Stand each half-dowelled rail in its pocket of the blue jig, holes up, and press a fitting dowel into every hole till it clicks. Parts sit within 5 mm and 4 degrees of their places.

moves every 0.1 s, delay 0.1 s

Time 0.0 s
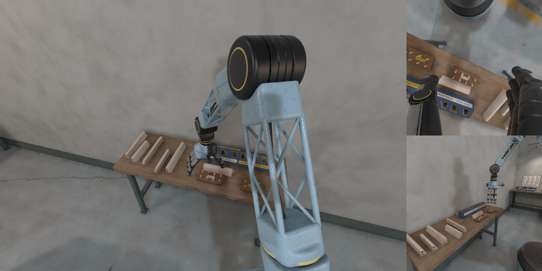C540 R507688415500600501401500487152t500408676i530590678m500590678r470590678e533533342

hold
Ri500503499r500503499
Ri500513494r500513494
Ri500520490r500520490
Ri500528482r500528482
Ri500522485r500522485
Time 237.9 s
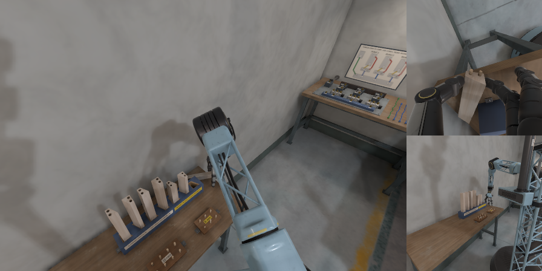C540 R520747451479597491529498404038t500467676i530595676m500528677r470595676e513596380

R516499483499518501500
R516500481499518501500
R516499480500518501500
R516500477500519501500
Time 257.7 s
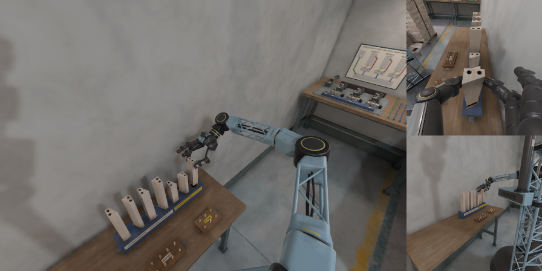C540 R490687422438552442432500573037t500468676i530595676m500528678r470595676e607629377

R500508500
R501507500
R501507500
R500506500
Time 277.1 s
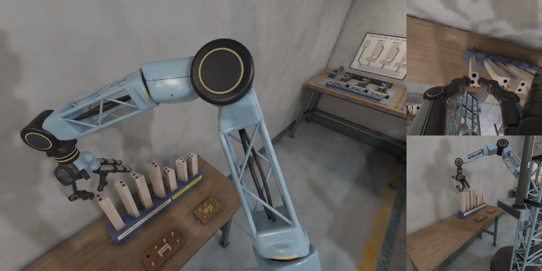C540 R407641347503600503560495580015t500480676i530625657m500518678r470624657e515536340

R532504481501501500500e524483486
R544513472e530478481
R549526470501500500500e528480481
R546537473501498500500e520486486
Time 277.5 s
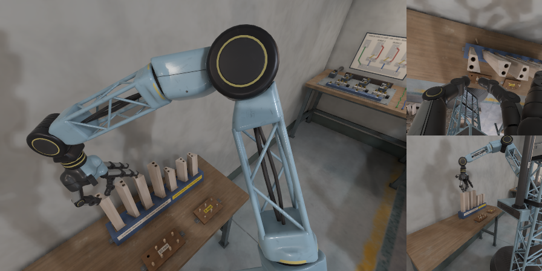C540 R418642340503600504561494579016t500479676i530625657m500519678r470625657e523530335

R539550480501495500500e510497498
R534557486500492499500e500506509
R529564491500489499500e491514518
R526567494500488500500e486519523
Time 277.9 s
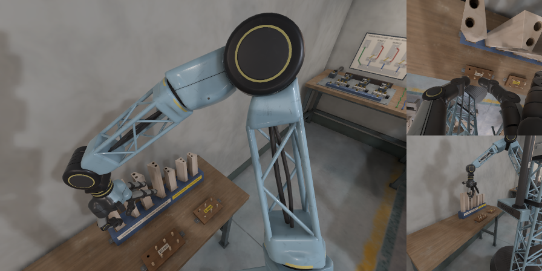C540 R435661331503600506556493583016t500479676i530625657m500519678r470625657e528528333

R525568495500487500500e481522524
R524568496500487500500e477525523
R522565496500488500500e474526521
R520559496501489500500e474525518
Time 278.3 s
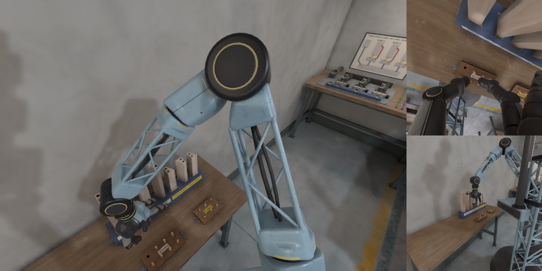C540 R445689329503600506540493592016t500479676i530625657m500519678r470625657e520537342

R517544497501493500500e478519512
R512529498501496500500e485512507
R507514500
R503506500
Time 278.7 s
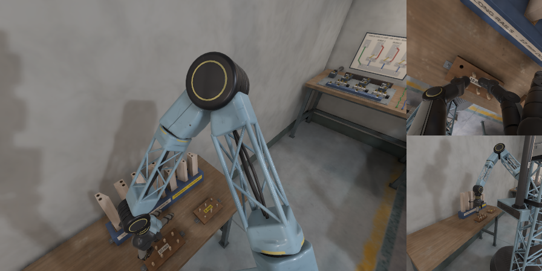C540 R452709328502600507529493596016t500479676i530625657m500519678r470625657e511546349

R502502500
R501501500
hold
hold
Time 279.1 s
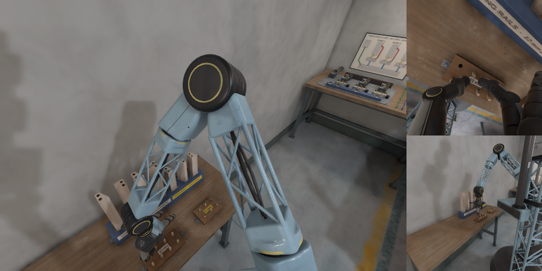C540 R453711328502600508529492595016t500479676i530625657m500519678r470625657e511546349

hold
R501506500
R501511501
R501514501
R500512500t500502500m500499500
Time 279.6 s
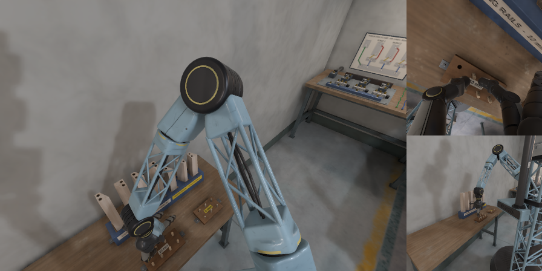C540 R453714328503600507529492595016t500479676i530625657m500519678r470625657e508548350

R500509500500500501500t500505500m500495500
R500505500t500505500
R501502500t500505500m500495500
Rt500505500m500495500
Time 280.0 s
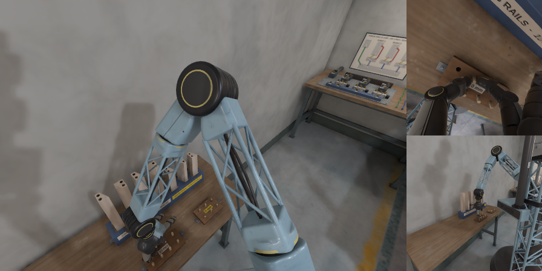C540 R453717328502600507529492595008t500483676i530625657m500515678r470625657e506550350

Rt500501499m500498499
Rt500502499i500498502m500495498r500496504
Ri500495504r500493506
Rt500504499i500494505m500494498r500493506
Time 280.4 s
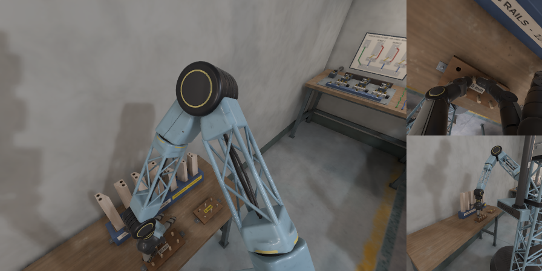C540 R453717328502600507529492595007t500484676i530623659m500514678r470622659e506550350

Rt500505499m500493498
Rt500509497i500494505m500487495r500495504
Rt500514494i500492506m500480491r500493505
Ri500492506m500479490r500492506
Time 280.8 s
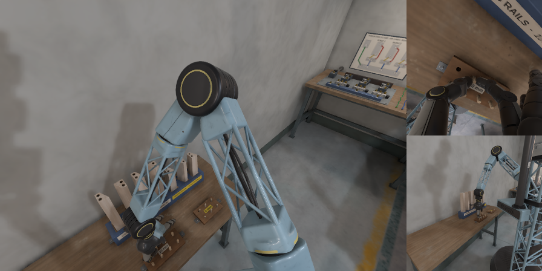C540 R453717328502600507529492595004t500485676i530616665m500513678r470615665e506550350

Ri500493505r500492505
Ri500493505r500492505
Ri500494504r500493504
Rr500493504
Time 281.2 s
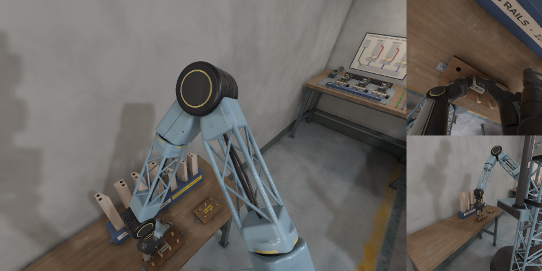C540 R453717328502600507529492595004t500486676i530607671m500513678r470606671e506550350

Ri500499500r500493504
Rt500511495i500499500m500482492r500494503
Rt500509496i500498501m500486494
Rt500507497i500495503m500488495r500497501
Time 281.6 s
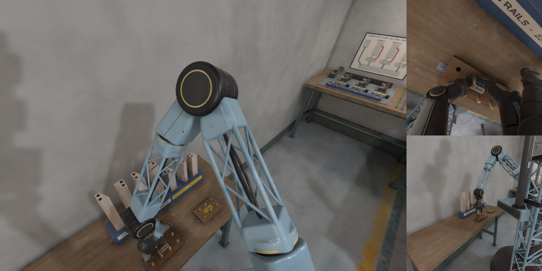C540 R453717328502600507529492595004t500486676i530605672m500513678r470598675e506550350

Rt500506498i500495503m500490496r500497501
Rt500505498i500497502m500492497r500497501
Ri500500499m500493497r500500499
Rt500504499i500502498m500493498r500503498
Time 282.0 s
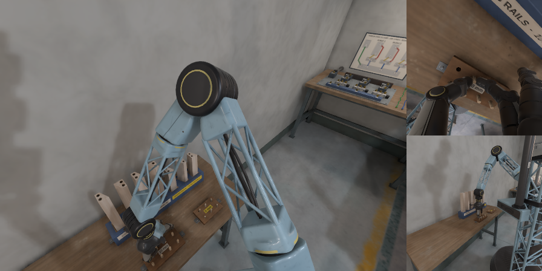C540 R453717328502600507529492595005t500485676i530601674m500513678r470595676e506550350

Ri500504497m500494498r500507497
R500498500i500503498r500508497
R500496500t500504499i500504498r500507497
R500492500i500504498m500494498r500505497
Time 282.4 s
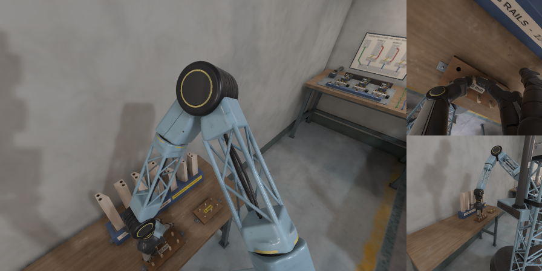C540 R453716328502600507529492595005t500485676i530603672m500514678r470603673e507550350

R500487500i500504498r500504497
R499477501500501500500i500503498r500504497e517486495
R497465501500502500500e524481491
R490451502499505500500t500503499i500502498r500502499e529475486
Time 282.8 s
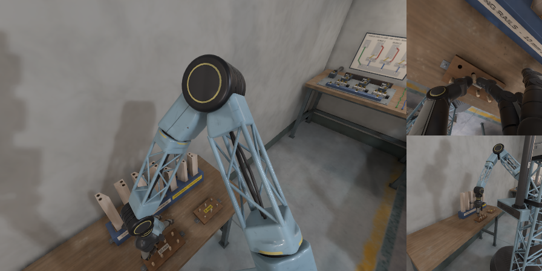C540 R453707328502600508530492595006t500485676i530608670m500514678r470608669e513544347

R482441503499507500500r500502499e530472480
R476434504500509500500i500502499e528473478
R474433505500510500500e524476478
R473432505499511499500e520479478
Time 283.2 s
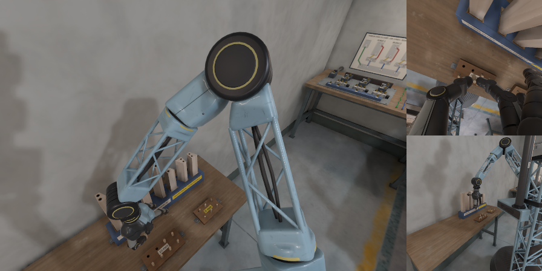C540 R446685329502600508540492591006t500485676i530610668m500514678r470610668e522535341

R473432506499511499500e516482479
R471432507500510500500e511485481
R468434509500510500500e504489485
R463441515499508500500e495497494
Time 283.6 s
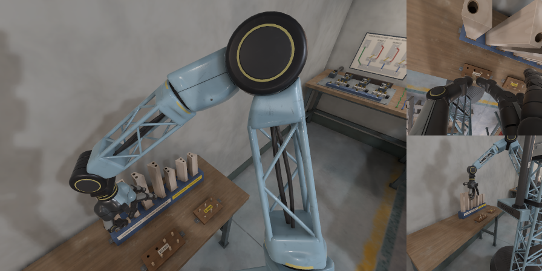C540 R435658332503600507553492585006t500485676i530610668m500514678r470610668e529527331

R458449521499506499500e485506504
R452461527499504499500e474515515
R449472530e467522520
R455485528500501500500e468523519
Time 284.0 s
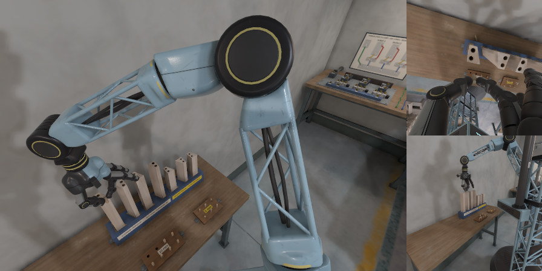C540 R415637342504600505559493580006t500485676i530610668m500514678r470610668e521530334

R467494521501501500500e474519514
R483503511
R496509503
R502509500
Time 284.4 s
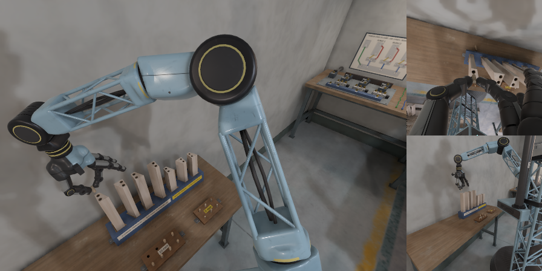C540 R406637347505600506560493580006t500485676i530610668m500514678r470610668e514536338

R502504500
R501502500
hold
R501501500
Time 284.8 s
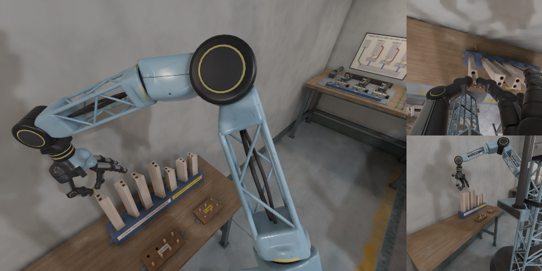C540 R407639347504600506560492580006t500485676i530610668m500514678r470610668e514536338

hold
hold
hold
R499505500
R499511500499500501500
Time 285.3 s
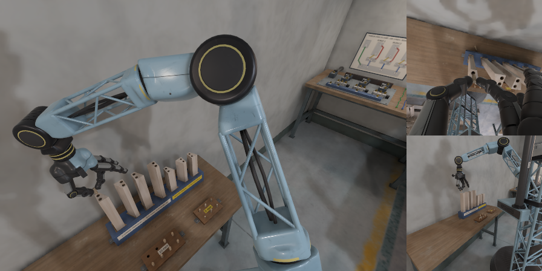C540 R407639347504600506560492580006t500485676i530610668m500514678r470610668e514536338

R500511499
R502507500
R502504499
hold
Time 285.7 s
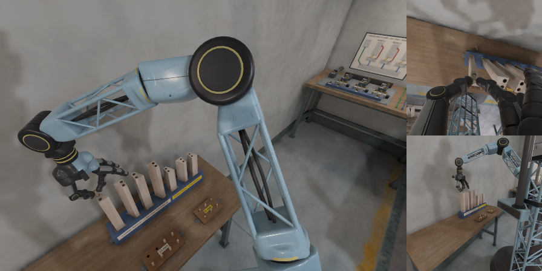C540 R407643347503600506560493580006t500485676i530610668m500514678r470610668e513536339

R500502500
hold
hold
Rt500506498i500498501m500491497r500498501
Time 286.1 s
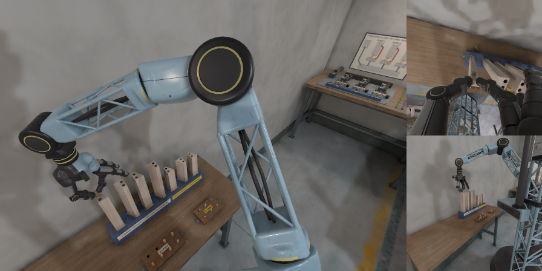C540 R407643347503600505560494580005t500485676i530610668m500513678r470610668e513537339

R501502500t500506497i500494503m500491496r500494504
Rt500507497i500492505m500490496r500492505
Ri500492505r500492505
Rt500506498i500492504r500493504
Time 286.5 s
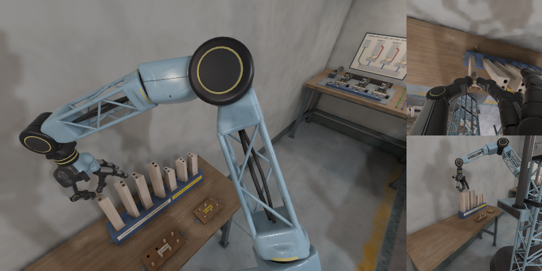C540 R407643347503600505560494580004t500485676i530603672m500513678r470603673e513537339

hold
hold
R500501500i500497501r500497501
hold
R500502500
